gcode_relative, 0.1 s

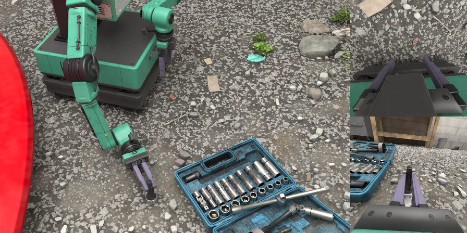R 383 -554 66, 67 -73 -14, -73 -68 0, 15. L 269 -22 137, 0 0 -100, 0 -100 0, 80. Camera 715 -1266 1132, -23 68 -70, 96 29 -2

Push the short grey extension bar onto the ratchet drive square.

T1 G91 G1 X-0.4 Y0.4 Z-2.2 A0.6 B0.3 C0.1 S0.0
